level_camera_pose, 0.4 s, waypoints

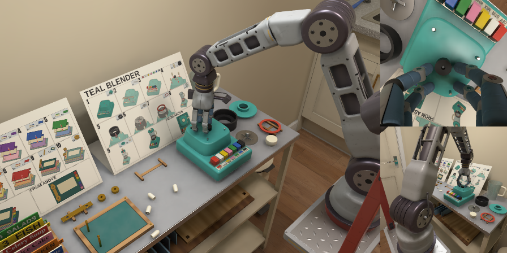R 63 807 998, 2 100 -1, -26 0 -97, 33, tips 18 -24 147, 18 25 147, -18 24 146, -18 -24 146. Base. Camera 924, 2 63 77, 100 -2 0
R516702500502600499474500403033t500500500i500500500m500500500r500500500 B500500500

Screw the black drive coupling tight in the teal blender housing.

R516702496502600501558500419033
